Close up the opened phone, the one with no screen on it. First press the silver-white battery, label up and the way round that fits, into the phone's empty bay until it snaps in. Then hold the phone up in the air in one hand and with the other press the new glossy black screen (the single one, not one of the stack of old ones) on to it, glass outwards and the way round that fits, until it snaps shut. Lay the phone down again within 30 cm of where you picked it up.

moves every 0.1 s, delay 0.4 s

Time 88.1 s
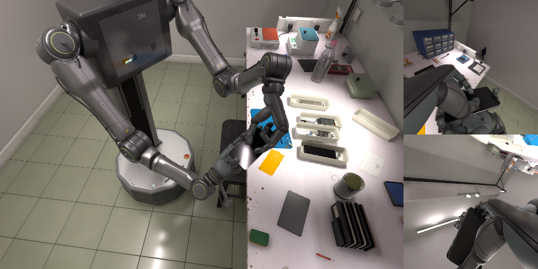C551 R539638351527404490572513568114t519476640i524640640m505637642r484637638l467627619e432681386 L539637352440570462435485575004t526457644i520422648m508448578r489452571l475452564e527653451

R500498501 L497506502i498495501m500500504r500500503l501501503
R499498501 L498504502502500501500t494510502r500500502
R499498501 Lm500500503r500500502l501500502
R499497501 Li499496501r500500502
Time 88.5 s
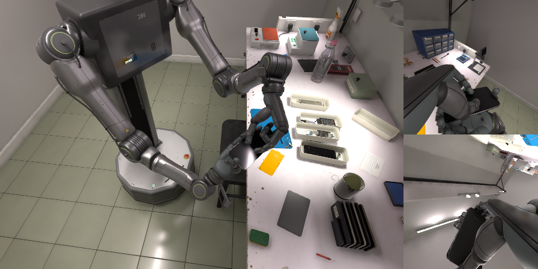C551 R538639351526404490572513568114t519476640i525639640m505637642r484637638l467627619e432681386 L539637352439570462435484574008t525461645i520422648m508448581r488451572l474452565e527653451

Ll500500501
Lm500500501
hold
Ll500500501
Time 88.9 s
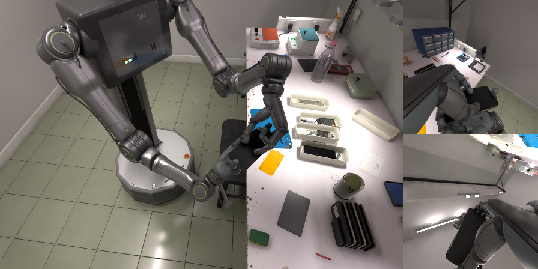C551 R538640351526404490572512568114t520476640i525639640m505637642r484637638l467627619e432681386 L539638353439570463435483574016t521469647i519420648m508448585r488451575l475453568e527653451

Lr500501501
L499501502i499496501
L500500501t497508501i499491501m500500501
L501498501t497518501i499482501m500500502r500500501l501501501
L502496500t497523501i499477501
Rt498534508 L503494499501500499500t498520500i499479500r500500501
L502494499503500497500i499486499
L501494499504500495500t500503500i500496500
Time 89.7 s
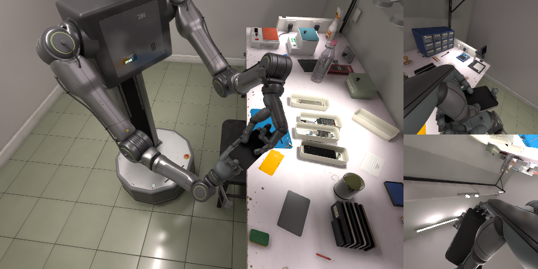C551 R538640351525404491572512568114t520476640i526639640m505637642r484637638l467627619e432681385 L539637352439570463435482574026t520475648i519414649m508449587r488452577l474453570e528652451

L500496500506501494500i500501500
L499496500506501493500
L498497500507501492500
L498497500507501491500
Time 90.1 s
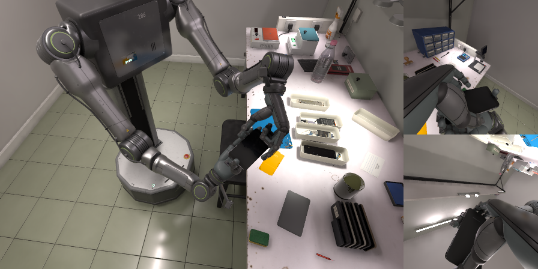C551 R538639351525404491572512568114t520476640i526639640m505637642r484637638l467627619e432681385 L540636352440572465435482574056t518495648i518392649m508449588r488452578l475454571e528650449

L497498500507501491500
L497498500507501491500
L497498500507501491500
L498498500507501491500
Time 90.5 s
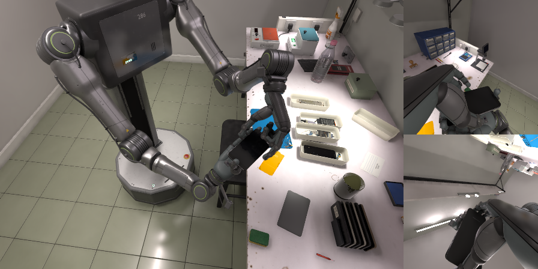C551 R538640351525404491572512568114t520476640i526639640m505637642r484637638l467627619e432681385 L540636352446579471434482573054t518494648i518395649m508449588r488452578l475454571e527647446

Rt497534508i499475508r501494502 L498498500507501491500
L497498500506501492500
L497501501506500493500
L497503501505500494500
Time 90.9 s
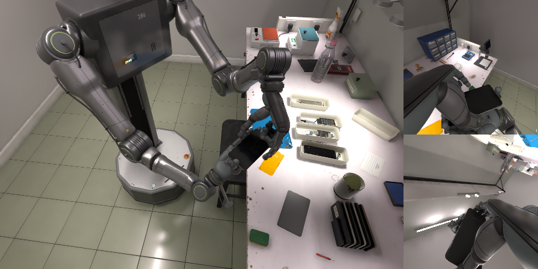C551 R538640351525404491572512568114t520476640i526639640m505637642r484637638l467627619e432681385 L540636352453585477433483573054t518494648i518395649m508449588r488452578l475454571e525644442

L497506502
L497509502
L498509502
L498508502
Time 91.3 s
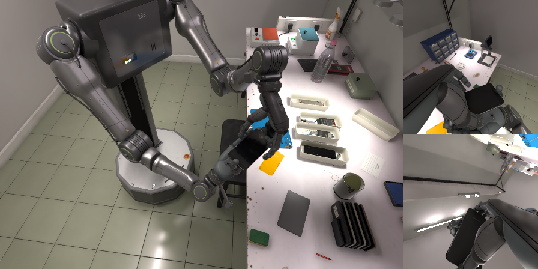C551 R538640351525404491572512568114t519476640i526639640m505637642r484637638l467627619e432681385 L540637352460590483432483572054t518494648i518395649m508449588r488452578l475454571e522642439

Rt499535508
hold
hold
hold
